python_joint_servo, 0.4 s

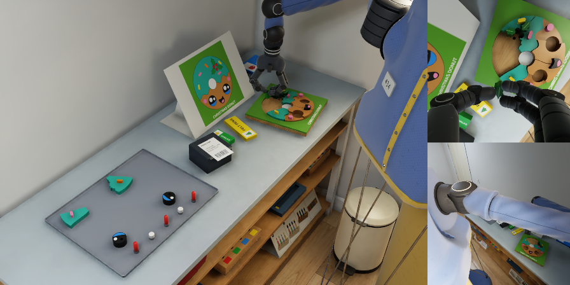R joints 102 121 -117 124 -80 -15 -61, 239 -709 129, 1 -1 -100, -91 42 -1, 8, tips 0 -17 159, 15 14 160, -15 12 160. Torso joints 854. Camera 852 949 1276, -18 -76 -63, -98 22 1
arm.servo_j([1.780, 2.108, -2.034, 2.172, -1.390, -0.259, -1.073])
arm.gripper.move(0.008)
arm.move_thumb(0.000, -0.017, 0.159)
arm.move_index(0.015, 0.014, 0.160)
arm.move_middle(-0.015, 0.012, 0.160)
torso.move(0.854)

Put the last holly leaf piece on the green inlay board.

arm.servo_j([1.723, 2.240, -2.027, 2.053, -1.302, -0.258, -1.574])
arm.gripper.move(0.000)
arm.move_thumb(0.000, -0.012, 0.156)
arm.move_index(0.015, 0.010, 0.158)
arm.move_middle(-0.015, 0.010, 0.159)
torso.move(0.853)
